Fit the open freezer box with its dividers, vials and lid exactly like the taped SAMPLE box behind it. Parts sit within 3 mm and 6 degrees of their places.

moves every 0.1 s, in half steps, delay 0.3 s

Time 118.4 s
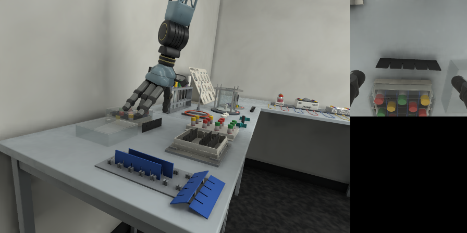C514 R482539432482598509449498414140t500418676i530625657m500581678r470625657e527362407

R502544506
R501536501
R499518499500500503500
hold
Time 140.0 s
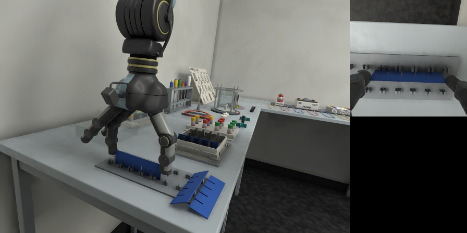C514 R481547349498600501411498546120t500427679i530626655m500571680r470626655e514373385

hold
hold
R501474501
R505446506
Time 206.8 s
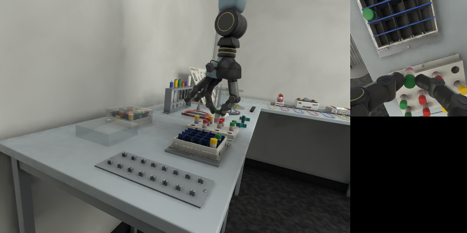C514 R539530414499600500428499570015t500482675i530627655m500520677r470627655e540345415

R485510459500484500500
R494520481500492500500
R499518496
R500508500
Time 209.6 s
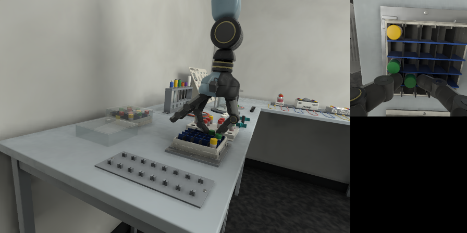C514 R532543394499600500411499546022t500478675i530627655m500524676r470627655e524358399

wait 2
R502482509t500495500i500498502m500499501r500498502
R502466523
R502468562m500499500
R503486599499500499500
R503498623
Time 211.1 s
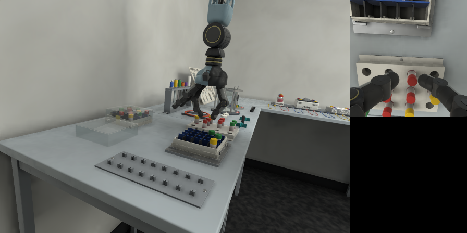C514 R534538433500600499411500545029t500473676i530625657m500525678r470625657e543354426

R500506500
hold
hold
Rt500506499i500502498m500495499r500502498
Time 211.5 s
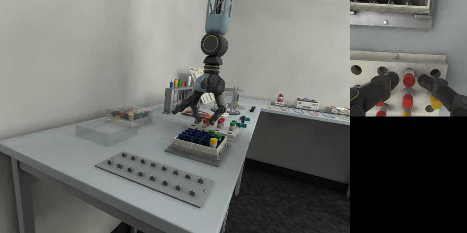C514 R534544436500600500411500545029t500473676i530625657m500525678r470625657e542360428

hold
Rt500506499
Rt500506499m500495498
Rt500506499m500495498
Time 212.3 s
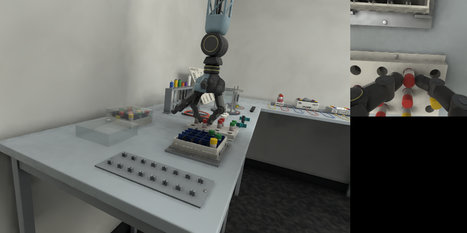C514 R534544436500600500411500545016t500480675i530626655m500519676r470627655e542360428

hold
R500474500
R499446496
R497420476
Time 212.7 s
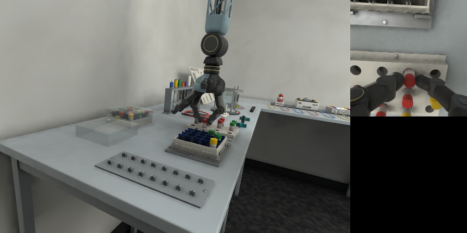C514 R534544436500600500411500545015t500482675i530627655m500520676r470627655e542360428

R495418446
R487444410
R484476383
R485498369
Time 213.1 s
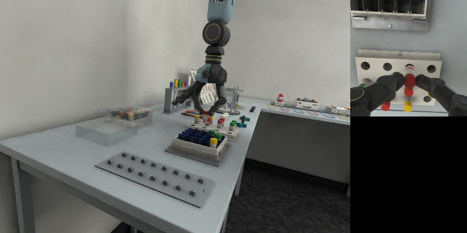C514 R533531431500600500411500545015t500482675i530627655m500520676r470627655e544347422

R485500369
R486500376499500501500
R485500387
R488502406
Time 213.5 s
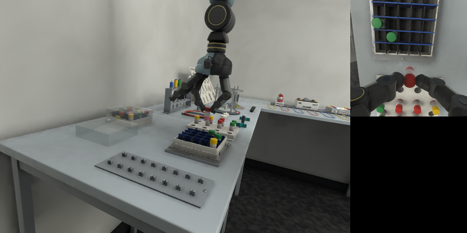C514 R530528409500600500411500545015t500482675i530627655m500520676r470627655e537343408

R492506422
R494516452
R497524479
R499520499
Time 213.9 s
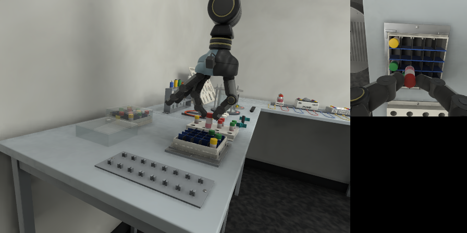C514 R527528388499600500411499546015t500482675i530627655m500520676r470627655e528343390

hold
hold
hold
R500500500
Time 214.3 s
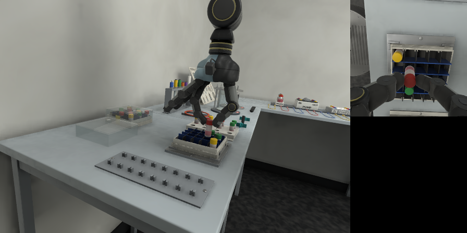C514 R527532383499600499411500546015t500482675i530627655m500520676r470627655e524347385

R500506500
R500518500500498500500
R500528500
R500536500
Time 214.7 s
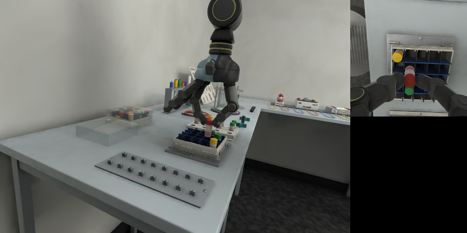C514 R527532383499600499411500545015t500482675i530627655m500520676r470627655e524348386

R500536500
R500532500
R500524500
R500514500
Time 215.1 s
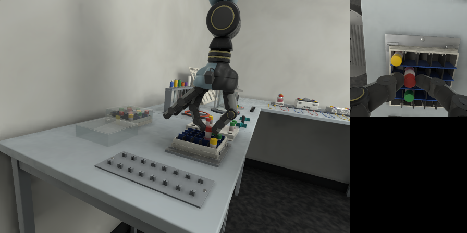C514 R527539383499600499411500545015t500482675i530627655m500520676r470627655e521354387

R500506500
R500502500
hold
hold
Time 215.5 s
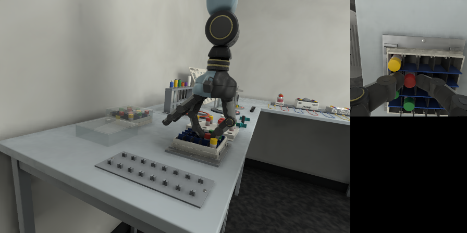C514 R527542383499600499411500545015t500482675i530627655m500520676r470627655e520358387

hold
Rt500497499m500502499
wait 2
Rt500496500m500503500
Rt500498501m500505501
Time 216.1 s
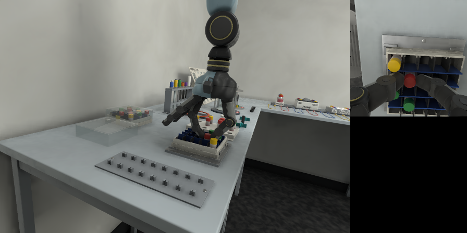C514 R527542383499600499411500545018t500480675i530627655m500521676r470627655e520358387

Rm500503501
hold
Rm500500501
hold
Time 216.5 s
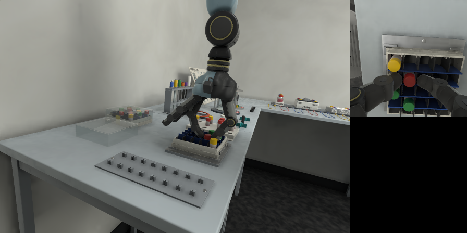C514 R527542383499600499411500545025t500477675i530627655m500525677r470627655e520358387

Rm500500501
Rm500501501
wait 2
R503478503t500496500i500498502m500499500r500498502
R505456512
R519456545500492500500
R534476580500484500500
R542492607500478500500
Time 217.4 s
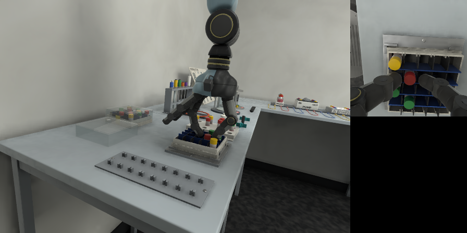C514 R527540383499600499411499545027t500476675i530626656m500526678r470626656e521357387

R544498613500472500500
R547500613501468499500
R546500615501466499500
R546500615500466500500
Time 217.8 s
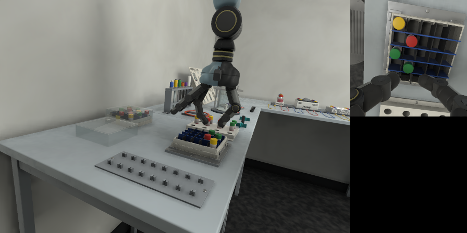C514 R533535400499600500406499534029t500473675i530625657m500525678r470625657e528351399

R546500612500468500500
R544502603500474500500
R535508587501480499500
R523526559501486499500
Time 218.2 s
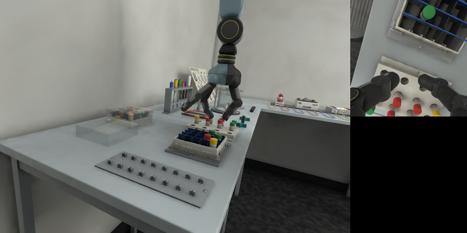C514 R543535423499600500400499510029t500473675i530625657m500525678r470625657e539351418

R512542529500490500500
R504542510
R500532503
R500516500
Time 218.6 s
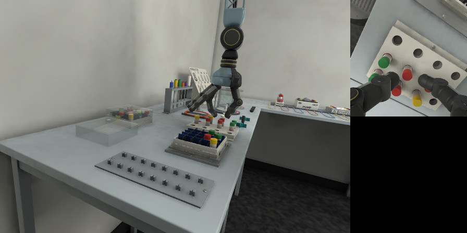C514 R550540439500600500400500495029t500473675i530625657m500525678r470625657e550355433

hold
hold
Rt500503501i500502498m500498500r500502498
Rt500505500m500495499
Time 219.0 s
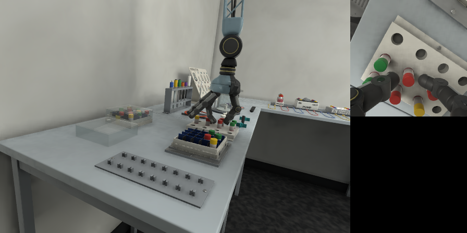C514 R550544439500600500400500495029t500473675i530625657m500525678r470625657e549360434

hold
Rt500506499m500495499
Rt500506499m500495499
Rt500506499m500495499
Rt500506499m500495499
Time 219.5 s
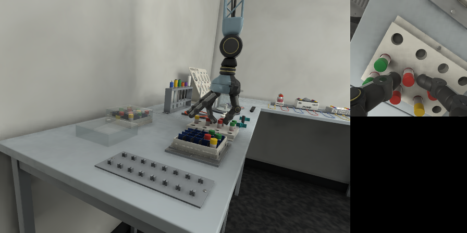C514 R550544439500600500400500495021t500477676i530626655m500521677r470627655e548360434

Rt500506498m500495498
hold
Rt500505499
hold
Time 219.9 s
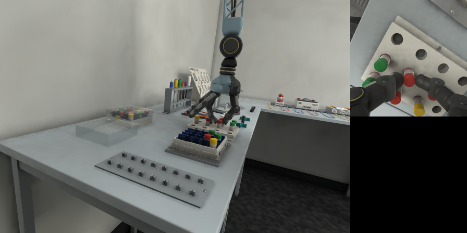C514 R550544439500600500400500495016t500481675i530627655m500520677r470627655e548360434

Rm500494498
hold
R500486500
R500462500
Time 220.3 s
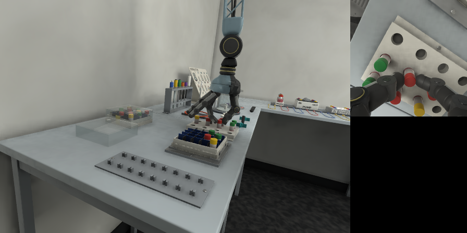C514 R550544439500600500400500495015t500482675i530627655m500520677r470627655e548360434

R491440484500504500500
R478432458500514500500
R460444425500528500500
R445468402500540500500
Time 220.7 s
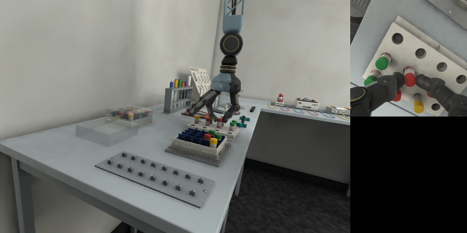C514 R550541439500600500400500495015t500482676i530627655m500520677r470627655e550356434

R441488392500546500500
R442496393500546500500
R450494405500540500500
R458494420500530500500
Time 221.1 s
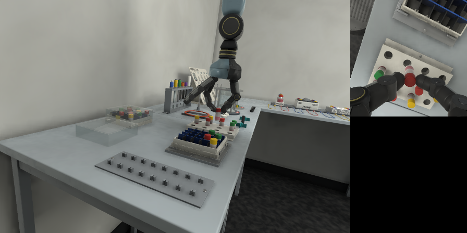C514 R541530423499600500401499517015t500482676i530627655m500520677r470627655e541345417

R469504444499518501500
R483518469499510501500
R495522491
hold
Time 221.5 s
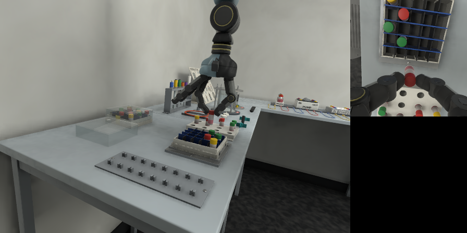C514 R531529405499600501409499542015t500482676i530627655m500520677r470627655e533345402

R500502500500500500500
hold
hold
R501504501500502500500
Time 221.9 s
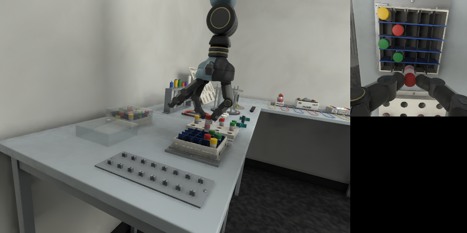C514 R530532403499600500410499544015t500482676i530627655m500520677r470627655e531347402

R501506501
R501510501
R499516501
R500526500
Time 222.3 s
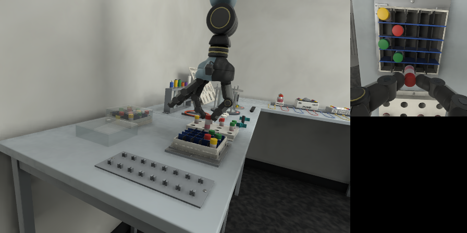C514 R530532403499600500411499545015t500482676i530627655m500520677r470627655e531348402

R500534500
R500536500
R500530500
R501522501
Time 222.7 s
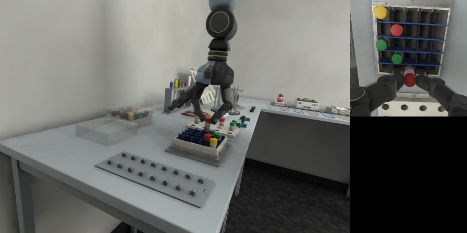C514 R530536403499600500411499545015t500482676i530627655m500520677r470627655e529353403

R500512500
hold
hold
hold
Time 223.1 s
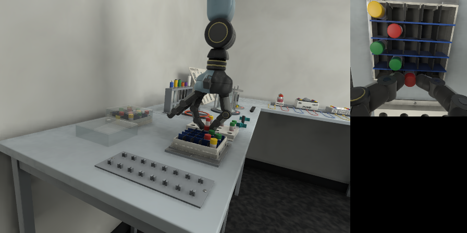C514 R530542403499600500411499545015t500482676i530627655m500520677r470627655e527357404

hold
Rt500500499m500499499
Rt500497499m500502499
hold
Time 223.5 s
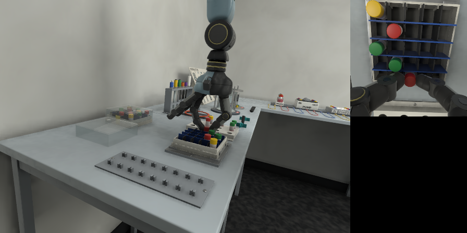C514 R530542403499600500411499545015t500482676i530627655m500520677r470627655e527358404

Rt500497499m500502499
Rt500497500m500503500
Rt500498501m500505501
Rm500503501
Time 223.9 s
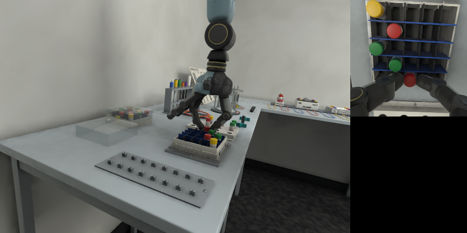C514 R530542403499600500411499545019t500480675i530627655m500522676r470627655e527358404

Rm500501501
Rm500500501
hold
Rm500501501
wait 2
R508482509t500495500i500498502m500499500r500498502
R520466520
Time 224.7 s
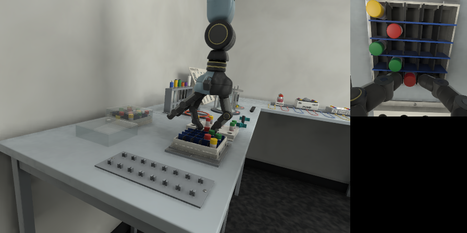C514 R530542403499600500411499545026t500477676i530627655m500526678r470627655e527358404

R547470547
R572486572499500499500
R588498590
R591500593
R589500584
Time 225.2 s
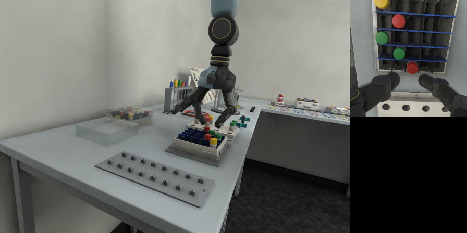C514 R534538407499600501411499545029t500474676i530625657m500526678r470625656e531353407

R579502577
R559514560
R539528541
R517536517
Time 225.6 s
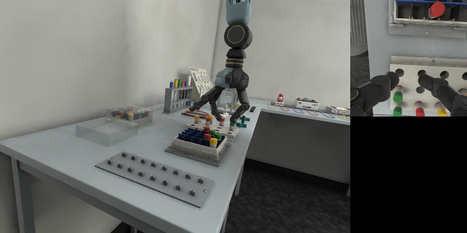C514 R554537427499600500411499545030t500473676i530625657m500526678r470625657e549353431

R505532503
R500518500
hold
R500500500
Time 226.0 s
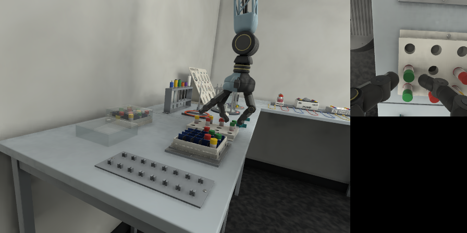C514 R561542434499600500411500545030t500473676i530625657m500526678r470625657e552358437

hold
R499500499499500499500
hold
R500500500
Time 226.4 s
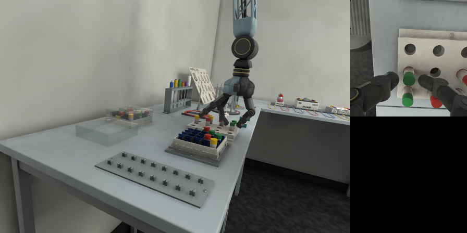C514 R561544434500600500411500545030t500473676i530625657m500526678r470625657e551360437

hold
Rt500505500i500502498m500495499r500502498
hold
Rt500505499
Rt500506499m500495498
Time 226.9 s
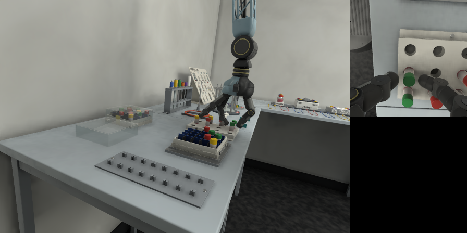C514 R561545434500600499411500545030t500473676i530625657m500526678r470625657e551360437

Rt500506499m500495498
Rm500495498
Rt500505499m500495498
hold
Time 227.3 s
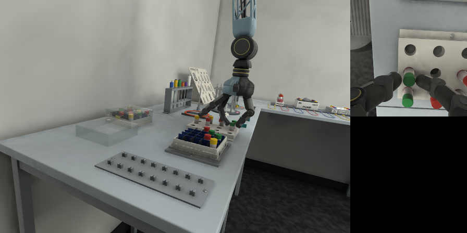C514 R561545434500600499411500545018t500478675i530626655m500520676r470627655e551360437

hold
Rt500504500
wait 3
R500472500
R496444496
R483420478
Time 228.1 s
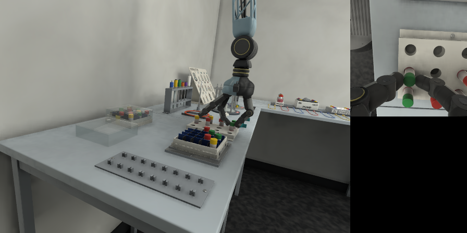C514 R561544434500600499411501545015t500481676i530627655m500520676r470627655e551360437

R464418454
R441444427
R425476406500500500500
R415498396
